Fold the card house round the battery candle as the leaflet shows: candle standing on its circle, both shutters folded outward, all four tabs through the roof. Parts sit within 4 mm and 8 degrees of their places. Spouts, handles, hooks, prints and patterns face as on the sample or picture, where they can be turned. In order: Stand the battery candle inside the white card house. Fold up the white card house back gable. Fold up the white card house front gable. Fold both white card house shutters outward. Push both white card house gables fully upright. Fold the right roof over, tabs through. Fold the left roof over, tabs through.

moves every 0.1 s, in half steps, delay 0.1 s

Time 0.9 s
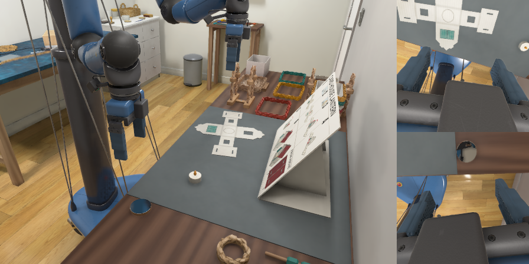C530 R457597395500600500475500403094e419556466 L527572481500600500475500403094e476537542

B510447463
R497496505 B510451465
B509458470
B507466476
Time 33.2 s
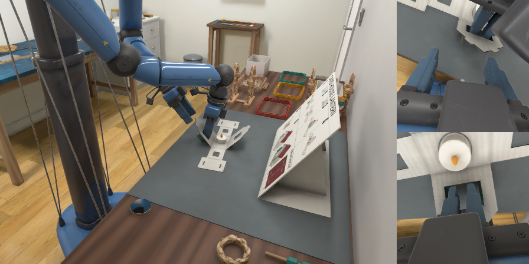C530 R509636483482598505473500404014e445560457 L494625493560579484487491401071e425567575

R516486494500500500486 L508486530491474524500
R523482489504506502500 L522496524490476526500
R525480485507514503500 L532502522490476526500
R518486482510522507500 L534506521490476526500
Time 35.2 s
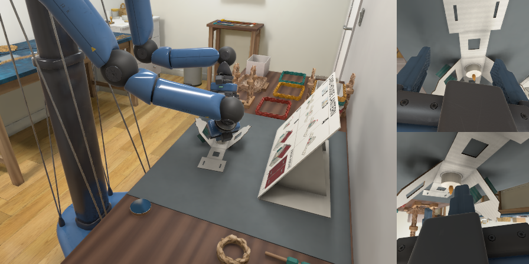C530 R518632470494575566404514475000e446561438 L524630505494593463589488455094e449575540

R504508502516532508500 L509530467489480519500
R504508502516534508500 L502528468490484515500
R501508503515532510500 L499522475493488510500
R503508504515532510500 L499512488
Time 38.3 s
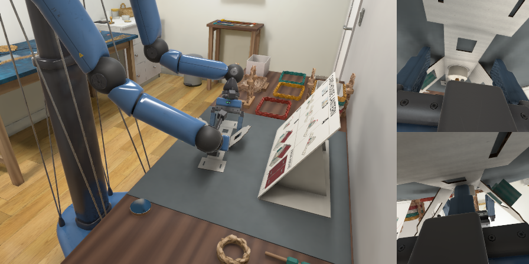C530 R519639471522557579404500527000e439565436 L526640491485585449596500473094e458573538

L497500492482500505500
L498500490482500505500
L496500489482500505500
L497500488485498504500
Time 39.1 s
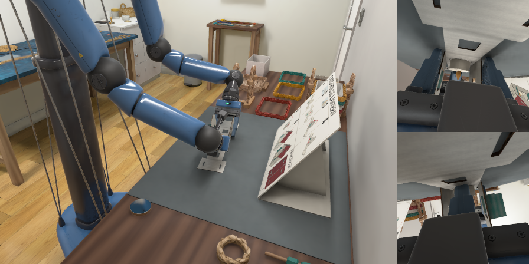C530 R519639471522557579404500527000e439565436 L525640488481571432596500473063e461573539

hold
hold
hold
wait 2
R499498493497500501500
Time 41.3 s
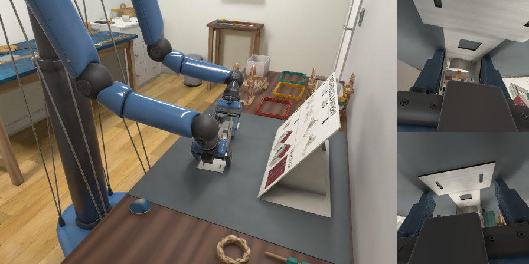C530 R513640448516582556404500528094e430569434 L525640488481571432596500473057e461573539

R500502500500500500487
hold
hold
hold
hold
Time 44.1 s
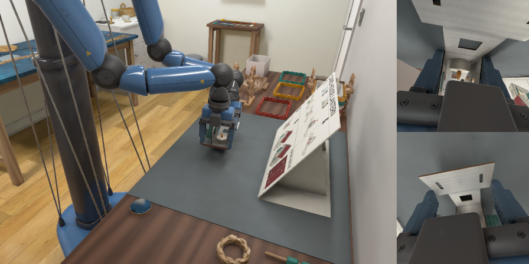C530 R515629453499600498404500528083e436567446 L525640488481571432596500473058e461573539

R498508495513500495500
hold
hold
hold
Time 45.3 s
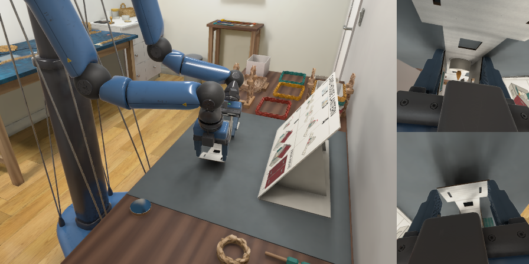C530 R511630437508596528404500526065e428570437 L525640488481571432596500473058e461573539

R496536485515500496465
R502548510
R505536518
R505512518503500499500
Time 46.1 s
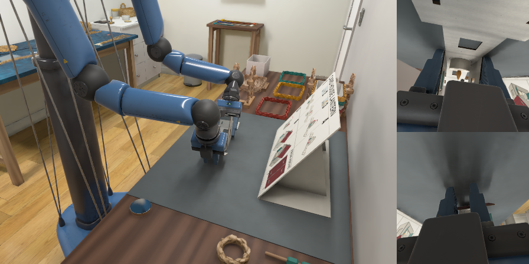C530 R511633439512589543404500527022e428570434 L525640488481571432596500473058e461573539

R514452555510500498500
R515456558
R517466563
R517476566
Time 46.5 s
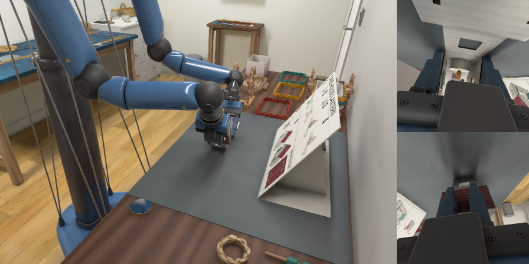C530 R514622452513587548404500527022e428570437 L525640488481571432596500473058e461573539

R516484561
R514490551
R511496538
R508500526
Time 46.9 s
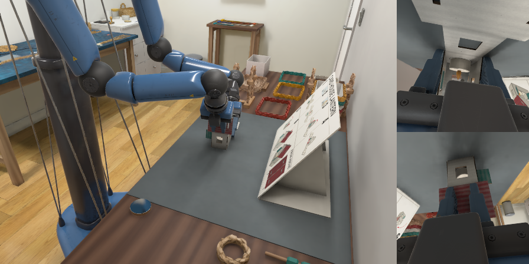C530 R518619463513587548404500527022e430569440 L525640488481571432596500473058e461573539

R505502518
R504504515
R503506512
R502508510
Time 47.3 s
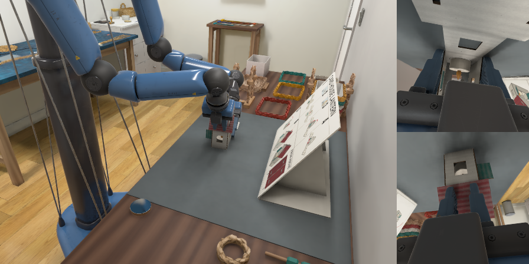C530 R519620468513587548404500527022e431569442 L525640488481571432596500473058e461573539

R502510505
R501510503
R499508502
R499506502
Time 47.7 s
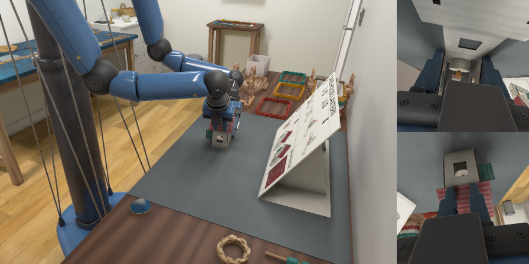C530 R520622469513587548404500527022e432568442 L525640488481571432596500473058e461573539

hold
R498506499
hold
hold
L500500500500500500510
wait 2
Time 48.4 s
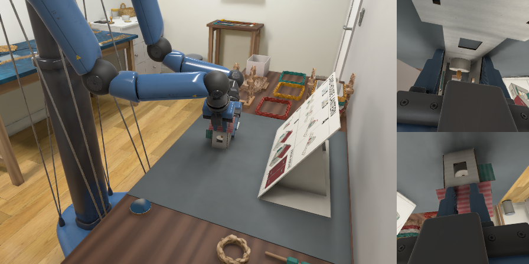C530 R520622469513586549404500527022e432568442 L525640488481571432596500473058e461573539

hold
hold
hold
L503496504
L506492512503500499500
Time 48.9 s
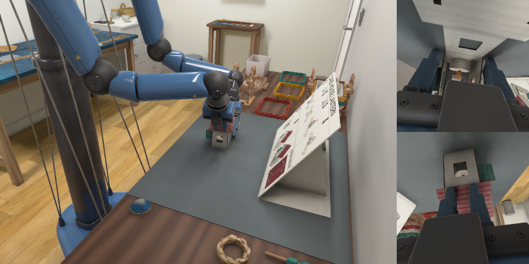C530 R520622469513586549404500527022e432568442 L525640488481571432596500473068e461573539

L509488527507500499526
L513488544511500496500
L516490559513500495500
L519494567517500497500
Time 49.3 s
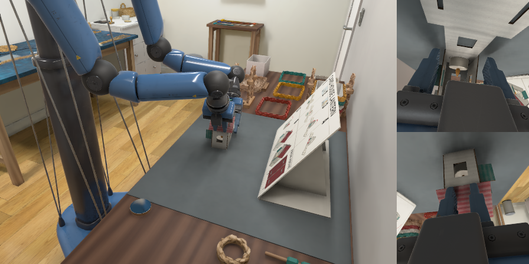C530 R520622469513586549404500527022e432568442 L527638494482574436596500473072e460573539

L517502561515500496500
L513514548511500496500
L508520530507500499500
L505516513
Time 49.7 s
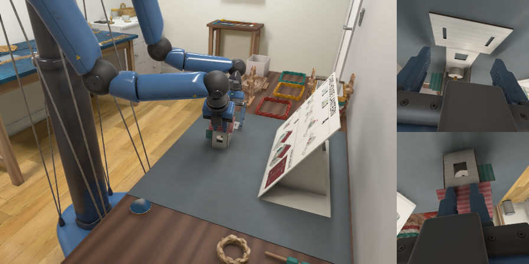C530 R519622469513586548404500527022e432569442 L530638507485581443596499474094e461573541

L501510503
L500506500
L500504500500500500487
hold
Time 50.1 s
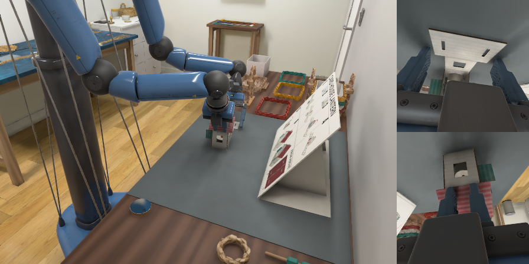C530 R519622469514586548404500527022e432568442 L531640508485582445596500474094e462573541

hold
hold
hold
hold
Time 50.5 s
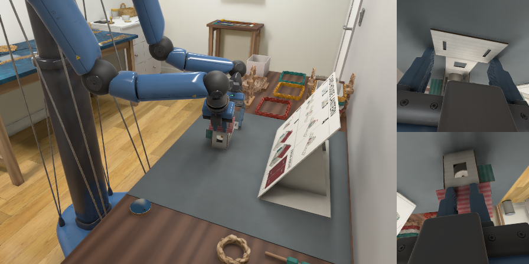C530 R519622469513586548404500527022e432569442 L531640509485582444596500474083e462573541

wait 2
L501500498508500497500
L499492497518500495500
L500484496525500494500
L499478493530500492500
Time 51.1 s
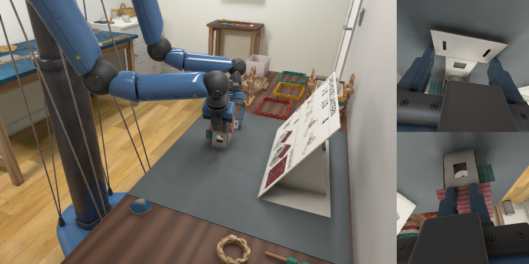C530 R519622469513587548404500527022e432569442 L531640508486586450596500474083e461573541

L498474490534500489500
L496476489534500489500
L497478488533500491500
L498478486535500492500
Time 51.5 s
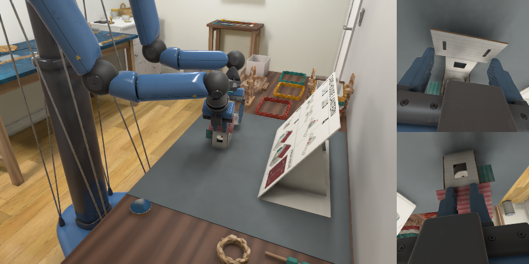C530 R519622469513587548404500527022e432569442 L530634507494597477596500474083e456574538

L497480483535500492500
L497480483533500491500
L495482482533500491500
L496484480532500493500
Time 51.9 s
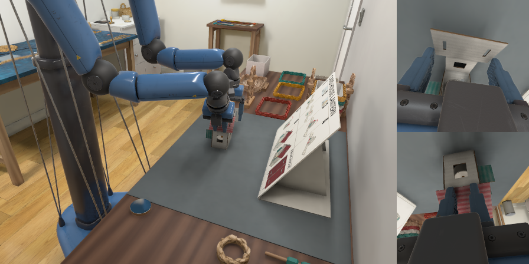C530 R519622469513587548404500527022e432569442 L530630504501600501596500474083e456574535

L497488483525502494500
L497494488515500496500
L499502497497500501500
L501510507481500507500
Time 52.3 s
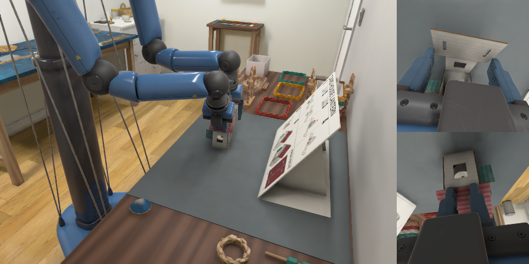C530 R519622469513587548404500527022e432569442 L529627501507598521596499473083e457573531

L503518512471500510500
L504520515466500511509
L503518512469500510500
L503514508474500508500
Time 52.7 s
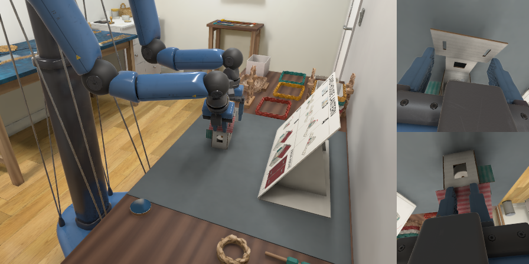C530 R519622469513587548404500527022e432569442 L530630505500600499596499473083e456574535

L502508505485500504500
hold
hold
hold
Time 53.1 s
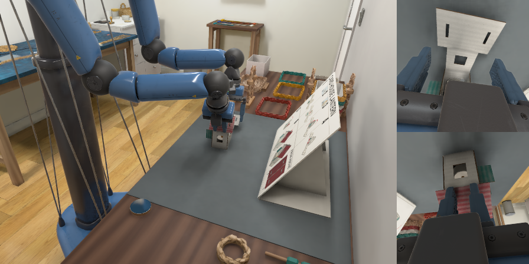C530 R519622469513587548404500527022e432569442 L530631505498599490596499473092e456574537

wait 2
L506498520495500502460
L513496544489500504460
L519494567481500507460
L524494580474502508500
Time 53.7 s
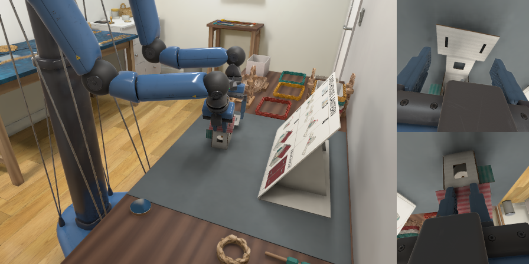C530 R519623469513587548404500527022e432569442 L532631512496599484596500473091e456574538

L522502570472502507460
L514514549475500506460
L505534518485500504466
L497546492495500502500
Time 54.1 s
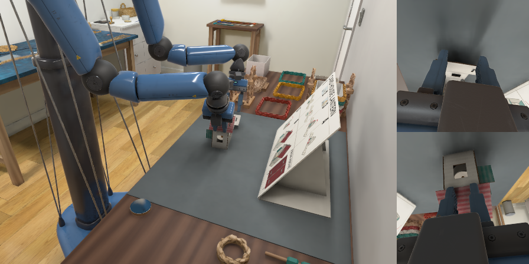C530 R519623469513587548404500527022e432569442 L536633525490593465596500473037e461573542

L494536484
L494512484499500502500
L496482480492500503500
L494458475488500503500
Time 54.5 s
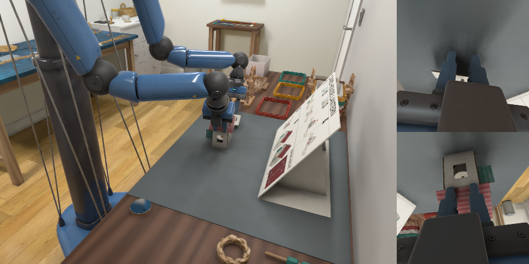C530 R519623469513587548404500527022e432569442 L535639522489592463596500472022e462573542

L489448464485500504500
L486448451485500504500
L485452444489500504500
L484458439
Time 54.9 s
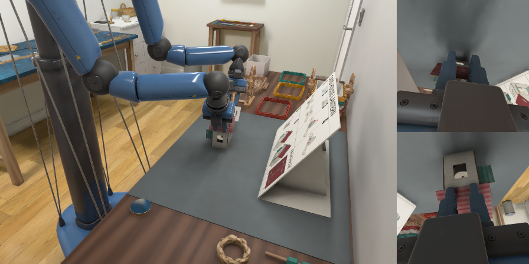C530 R519623469513587548404500527022e432569442 L533628515487588454596500472022e461573542

L483466434
L483476434
L482488436
L485494444
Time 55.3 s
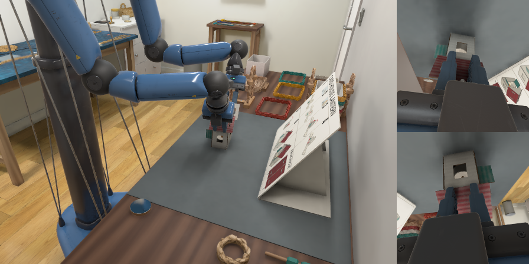C530 R519623469513587548404500527022e432569442 L529620499486587452596500472022e458573539

L488500459
L492504470
L496502480
L498504486
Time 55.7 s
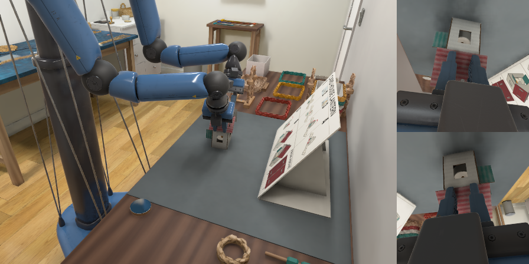C530 R519623469513587548404500527022e432569442 L526620491486587452596500472022e457574538

L496506489
L498508490
L499510493
L499510497
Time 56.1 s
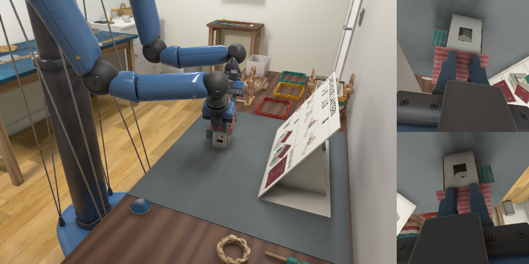C530 R519623469513587548404500527022e432569442 L525621488486587452596500472022e457574537

L500510500
L500512500
hold
hold
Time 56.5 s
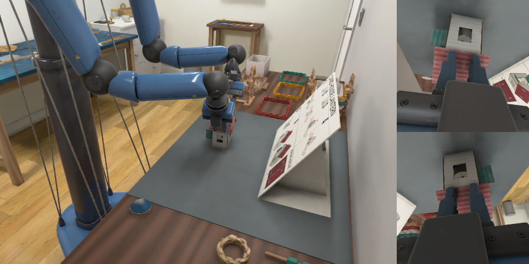C530 R519623469514587548404500527022e432568442 L525621488486586451596500472022e457574537

R502492501 L499504502
R503480499502500501540 L500492504503498499540
R502460492500500500540 L503466512503500499540
R496440480500502500540 L505440522500500500540
R490422464500502500540 L510422536500500500540
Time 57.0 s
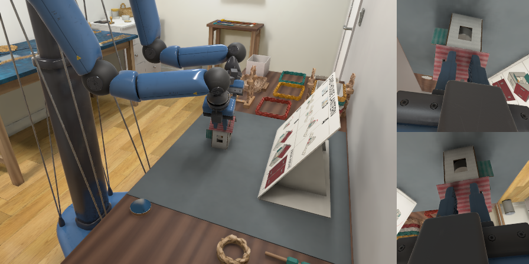C530 R520618468513587548404500527022e432569442 L526618489486587452596500472022e456574537

R487414454500500500540 L512414545500500500540
R488426459500500500540 L512424541499498497540
R493446472500500500537 L510446529498496495540
R496472485 L507472514499498497532
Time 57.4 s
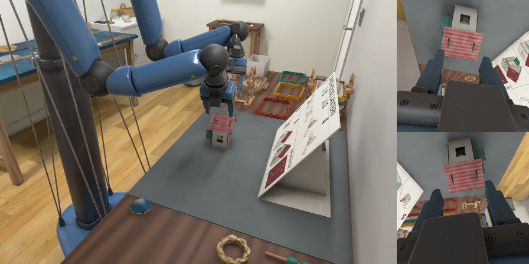C530 R517601460514587548404500528071e431569439 L528601498488586451596499473062e460573538

hold
R500500500 L500500500500500500500
hold
hold
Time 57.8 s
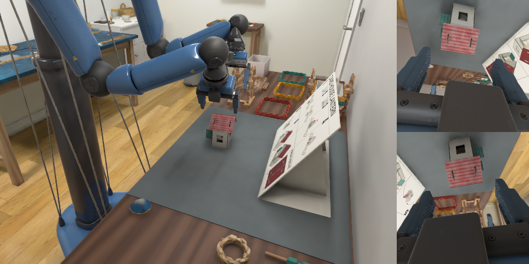C530 R517597458514587548404500528094e432568439 L529597499489586451597497474094e460573539

hold
hold
hold
hold
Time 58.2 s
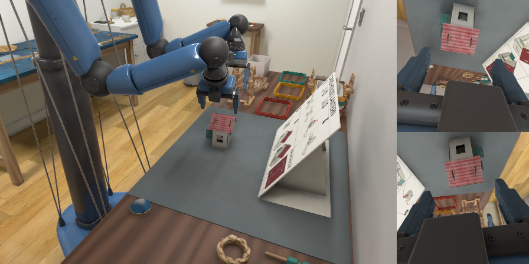C530 R517597458514587548404500528094e432568439 L529598499490586451597497474094e460573539

hold
hold
hold
hold
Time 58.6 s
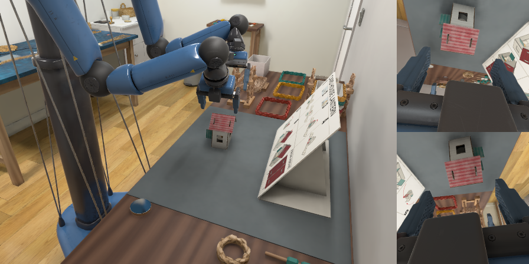C530 R517597458514587548404500528094e432568439 L529598499490586451597497474094e460573539

done
